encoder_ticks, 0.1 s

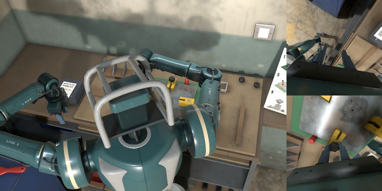R joints 74 29 -75 86 -100 92 133, 507 -112 105, -2 10 -99, -98 -20 0, 29. L joints 130 63 -122 123 -73 85 128, 366 265 221, 0 0 -100, 96 -27 0, 48. Torso joints 484. Base. Camera -535 24 1280, 65 -8 -76, -22 -97 -9
2891,2381,1192,3025,911,3092,3562,29,3530,2765,657,3448,1219,3010,3508,48,484,0,0,2048

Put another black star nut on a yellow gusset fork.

2883,2386,1198,3038,897,3086,3689,0,3530,2764,657,3448,1219,3010,3508,48,484,0,0,2048
